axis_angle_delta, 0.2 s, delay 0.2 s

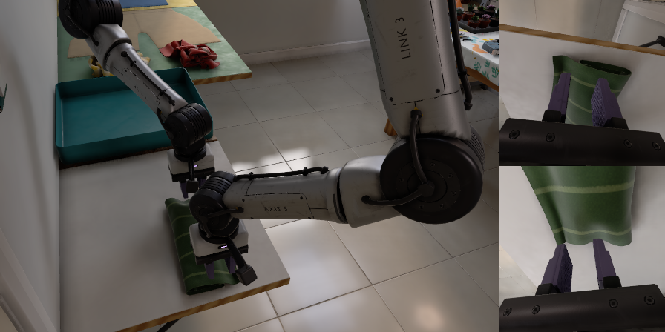R 95 -26 54, 0 0 -100, 97 -24 0, 30. L 149 193 54, 0 0 -100, 97 -25 0, 30. Base. Camera 371 590 677, -44 -63 -64, -84 55 4

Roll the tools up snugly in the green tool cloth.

right position: -0.2 0.1 -2.2; gripper: 3.3
left position: 0.0 0.0 -2.3; gripper: 3.3
base: 0.0 0.0 0.0
